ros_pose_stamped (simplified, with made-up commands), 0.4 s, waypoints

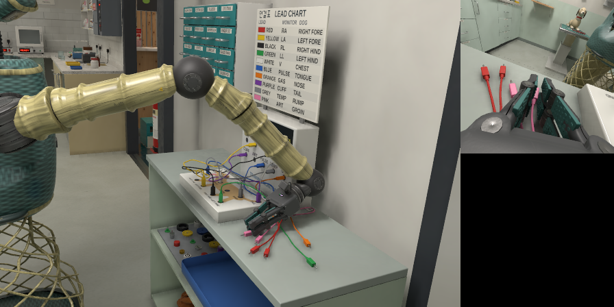R 652 -584 790, -91 -8 -40, -8 100 0, 11. Base. Camera 55 -1498 1328, 47 84 -29, 88 -48 4
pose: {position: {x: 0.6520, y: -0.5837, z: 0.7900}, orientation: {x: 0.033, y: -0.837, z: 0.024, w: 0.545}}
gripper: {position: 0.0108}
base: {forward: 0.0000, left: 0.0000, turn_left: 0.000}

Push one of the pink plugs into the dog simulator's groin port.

pose: {position: {x: 0.6398, y: -0.6083, z: 0.8335}, orientation: {x: 0.014, y: -0.853, z: 0.053, w: 0.519}}
gripper: {position: 0.0000}
base: {forward: 0.0001, left: 0.0001, turn_left: 0.000}
